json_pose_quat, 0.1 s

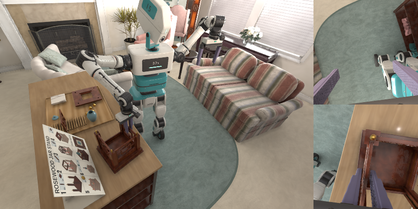R 465 -293 958, -1 0 -100, 38 -92 0, 20. L 298 324 1267, 0 0 -100, 0 -100 0, 128. Base. Camera 1061 -381 1716, -68 31 -67, 36 93 6
{"right": {"position": [0.465, -0.293, 0.958], "rotation": [0.001, 0.981, 0.194, -0.005], "gripper": 0.020}, "left": {"position": [0.298, 0.324, 1.267], "rotation": [0.000, 1.000, 0.000, 0.000], "gripper": 0.128}, "base": [0.000, 0.000, 0.000]}

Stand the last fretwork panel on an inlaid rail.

{"right": {"position": [0.465, -0.293, 0.977]}}
